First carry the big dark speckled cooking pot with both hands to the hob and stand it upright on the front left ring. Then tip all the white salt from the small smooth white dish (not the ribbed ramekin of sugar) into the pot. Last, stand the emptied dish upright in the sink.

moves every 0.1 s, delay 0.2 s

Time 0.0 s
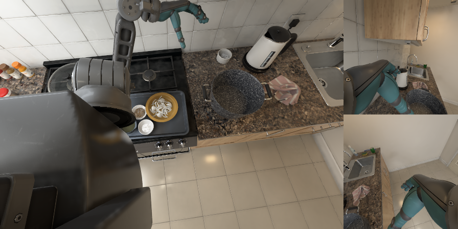C569 R606578241492577563587536467096t515488623i521606624m504606625r487607622e552575145 L518587363565570469434530431096t515512623i521394624m504394625r487393622e436637326 E583569

hold
E492500
E472499
E442499
E409498
E379497
E357497
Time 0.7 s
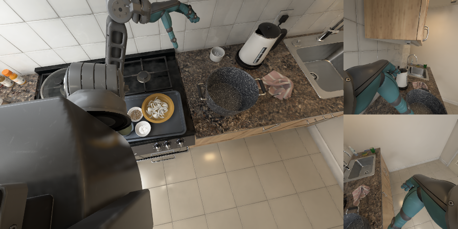C568 R605578251486577562590536476096t515488623i521606624m504606625r487607622e561575150 L507587364567570475441530425096t515512623i521394624m504394625r487393622e428637319 E578569

E345496
E343497
E351497
E369497
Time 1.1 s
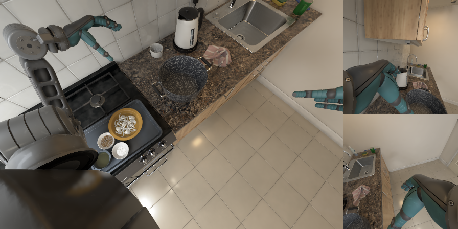C568 R583579305455577546589536526096t515488623i521606624m504606625r487607622e597575196 L439588349571570514489530405096t515512623i521394624m504394625r487393622e396637270 E546568

E396497
E430498
hold
hold
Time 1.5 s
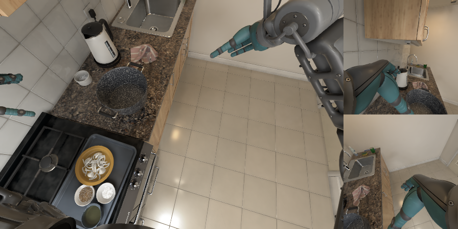C567 R531579340438577513560536571096t515488623i521606624m504606625r487607622e604575257 L387588298551570550543530415096t515512623i521394624m504394625r487393622e394637208 E513567

hold
hold
hold
hold
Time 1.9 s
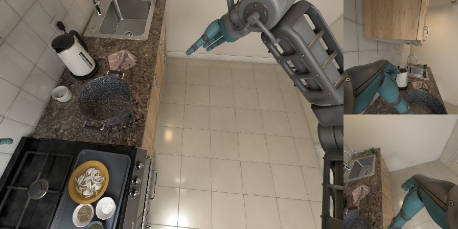C567 R518579343436577505550536578096t515488623i521606624m504606625r487607622e600575270 L380588283544570557553530421096t515512623i521394624m504394625r487393622e399637195 E505567

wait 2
Ri501500500r500492501
Ri502500500m501500500r500462496
Rm502500500r502438471
Rm502500500r502448450
Ri501500500r503474455
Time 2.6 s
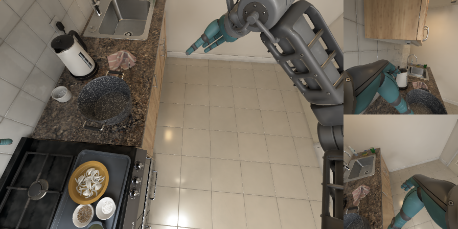C567 R518579343436577505550536578096t515488623i523605624m505606625r487579621e600575270 L380588283544570557554530421096t515512623i521394624m504394625r487393622e399637194 E505567

Rr501496474
hold
Rr500501496
R500503497499502500500t500511501i500485501m500488500r500500498 L501502504499499500500t500489501i500511501m500512500r500512500
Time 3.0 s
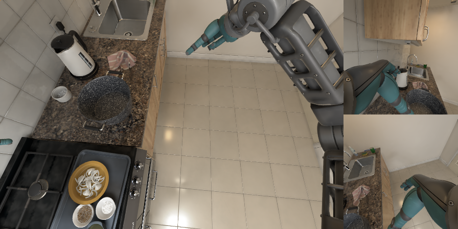C567 R518579343436577505550536578096t515488623i524605624m506606625r490540569e600575270 L380588283544570557554530421096t515512623i521394624m504394625r487393622e399637194 E505567

R499508492498504500500t500512501 L501506510497498499500
R499515485496508499500t500514501i500488500m500488500 L503511518495497498500t500487501i500513500m500512500r500511500
R498521479495511499500t500512500i500491500m500488500 L504516525493495498500t500488500i500511500m500512500r500512500
R498526475494514499500t500505500i500495500m500489500 L507520530492493497500t500496500i500502500m500501500r500507500
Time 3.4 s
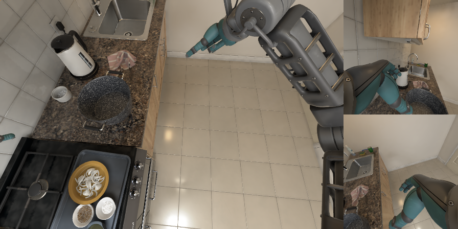C567 R517581341437577506553538576080t515499624i524591626m506595625r490540566e600576270 L380590285544571555555527421082t515502624i521405625m504405625r487404622e398637195 E505567

R497529472493516499500t500505500i500495500m500495500 L509522532491492497500t501483499i500508500m500505499r500506500
R497530470492516498500t500504500i500499500 L511524532490492496500t500496500i500504500m500505500r500504500
R496530470492516498500t501516499i500493500m500494499r500500498e500505499 L512525531489491496500m500505500
R496530470492516499500t500504500i500498500m500497500r500500499e503495499 L514526529489491496500t500496500i500504500
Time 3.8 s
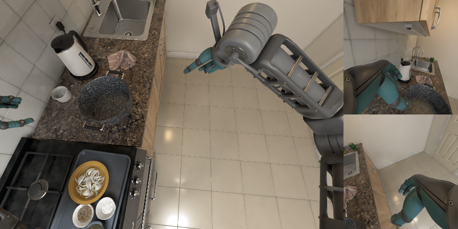C567 R517592330440579512568543559062t515507624i524584625m506585625r490540566e602580268 L384598298542576550564515424060t516488624i521415625m504412625r488413622e394635197 E505567

R497529470493516499500t500498500i500501500m500499500r500500501e505489499 L515526526489491497500t500501500i500501500m500501500
R497530470492516498500i500503500m500502500r500500501e503486501 L517526523489491496500
R497530470492516498500e501487502 L518526520489491496500i500498500
R497530471492516499500e498488503 L520526517489492496500i500499500
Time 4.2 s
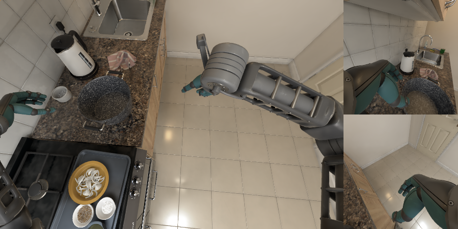C567 R516605317445582517580547537055t515512624i524583626m506582625r490540566e603579268 L390610309540581543573499432055t515487625i521418625m504416625r488416622e388633203 E505567

R497530471492516499500e496488504 L522526514488492496500
R496530470492516499500e493491505 L524526511488492496500
R496529471492516499500e492499505 L525526509489491496500
R497530470492516499500e490503505 L526527505489491496500
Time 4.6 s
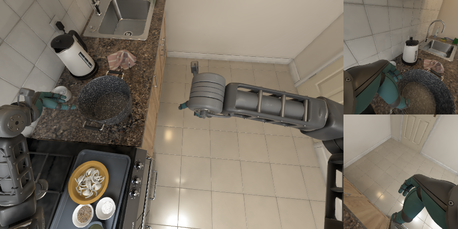C567 R515618305451585520587548511058t515510624i524583626m506583625r490540566e602573269 L399621316541585534581484443058t515489624i521417625m504416625r488416622e385631212 E505567

R497530471492517499500e491502505 L528527502489492496500
R497528473493516499500e492506504 L528524500489493497500
R497525476494513499500e492511503 L525522498490493497500
R497520480495510499500 L520517497493494497500
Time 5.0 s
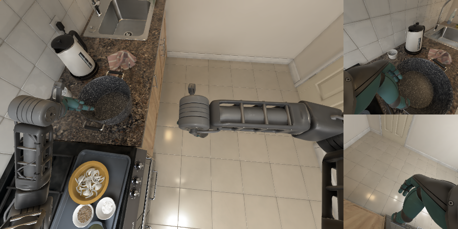C567 R514631293458588522587546484058t515510624i524583626m506583625r490540566e599574271 L410632317542587525586471457058t515489624i521417625m504416625r488416622e387632220 E505567

R498515486496508499500 L515513496495496498500
R499509491497505500500 L510508497496498499500
hold
hold
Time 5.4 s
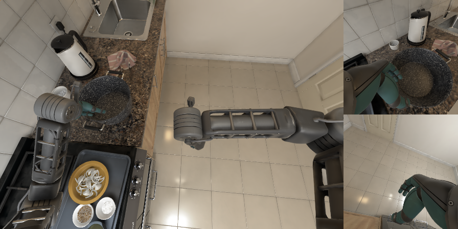C567 R513639285462590522585543469058t515510624i524583626m506583625r490540566e596578272 L418639316543588519588465467058t515489624i521417625m504416625r488416622e392635224 E505567

L500500500
hold
B501500501
B503500505
B506500512
B510500518
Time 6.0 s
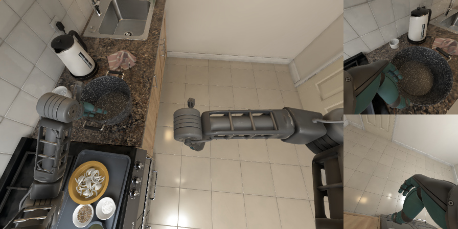C567 R513639285462590521584543468058t515510624i524583626m506583625r490540566e596579272 L419639315543588518587464467058t515489624i521417625m504416625r488416622e392635225 E505567

B515500524
B519499530
B523499537
B526499543
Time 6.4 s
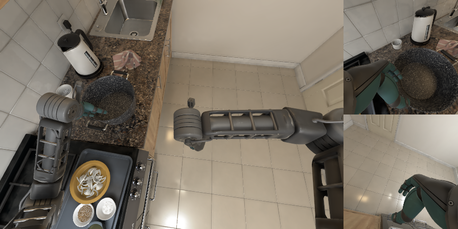C567 R513639285462590521584543468058t515510624i524583626m506583625r490540566e596579272 L419639315543588518587464467058t515489624i521417625m504416625r488416622e392635225 E505567

B531497548
B535495552
B540493557
B544491562
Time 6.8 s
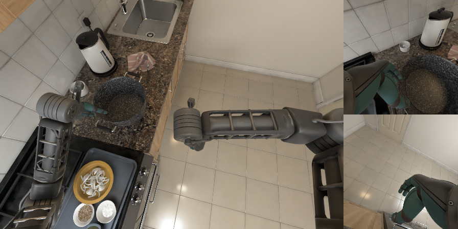C567 R513639285462590521584543468058t515510624i524583626m506583625r490540566e596579272 L418639315543588518587464467058t515489624i521417625m504416625r488416622e392635225 E505567

B548488567
B552484571
B555480574
B558476577
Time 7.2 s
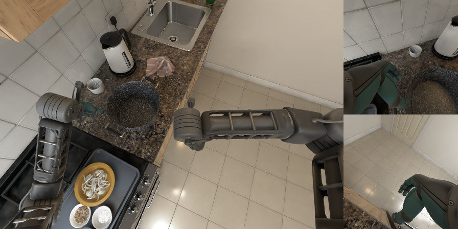C567 R513639285462590521584543468058t515510624i524583626m506583625r490540566e596579272 L419639315543588518587464467058t515489624i521417625m504416625r488416622e392635225 E505567

B559471580
B561466582
B561461584
R500500501 B560456585
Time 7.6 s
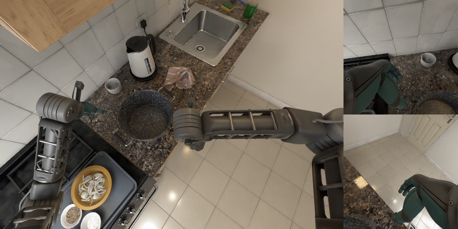C567 R513639285462590521584543468058t515510624i524583626m506583625r490540566e596579272 L418639315543588518587464467058t515489624i521417625m504416625r488416622e392635225 E505567

B558452586
B556448587
B553444587
B549441587
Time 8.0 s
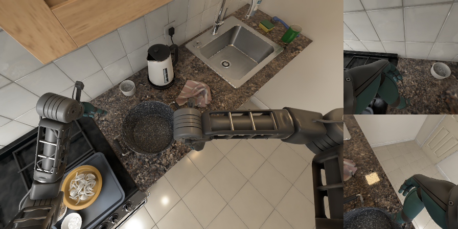C567 R513639285462590521584543468058t515510624i524583626m506583625r490540566e596579272 L419639315543588518587464467058t515489624i521417625m504416625r488416622e392635225 E505567

B544439586
B538438584
B533438582
B529439580
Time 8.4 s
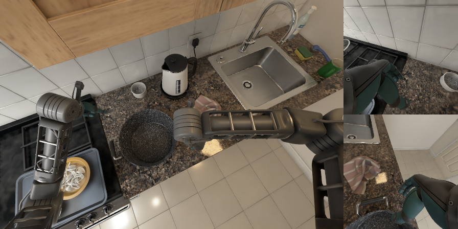C567 R513639285462590521584543468058t515510624i524583626m506583625r490540566e596579272 L419639315543588518587464467058t515489624i521417625m504416625r488416622e392635225 E505567

B524441578
B518444574
B514447571
B511450567
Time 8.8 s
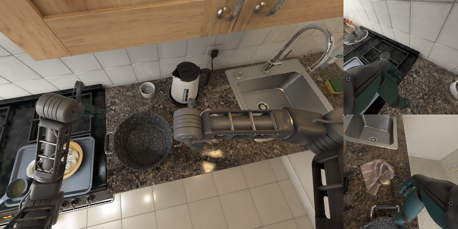C567 R513639285462590521584543468058t515510624i524583626m506583625r490540566e596579272 L419639315543588518587464467058t515489624i521417625m504416625r488416622e392635225 E505567

B507454563
B504459558
B502464553
B501468547
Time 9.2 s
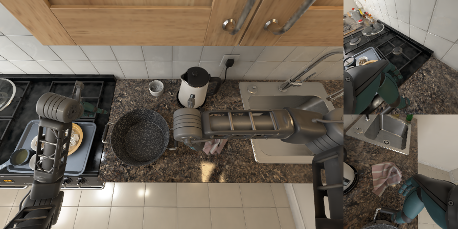C567 R513639285462590521584543468058t515510624i524583626m506583625r490540566e596579272 L419639315543588518587464467058t515489624i521417625m504416625r488416622e392635225 E505567

B500472542
B499477537
B498481531
B498485525
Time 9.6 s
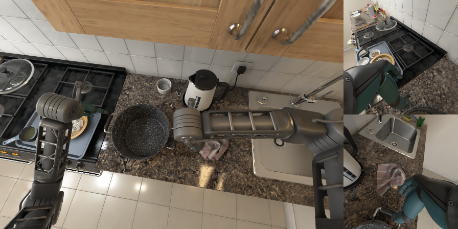C567 R513639285462590521584543468058t515510624i524583626m506583625r490540566e596579272 L419639315543588518587464467058t515489624i521417625m504416625r488416622e392635225 E505567

B498489519
B499493512
B500497506
hold
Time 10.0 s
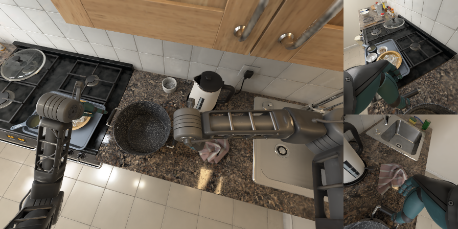C567 R513639285462590521584543469058t515510624i524583626m506583625r490540566e596579272 L419639315543588518587464467058t515489624i521417625m504416625r488416622e392635225 E505567

hold
hold
hold
hold
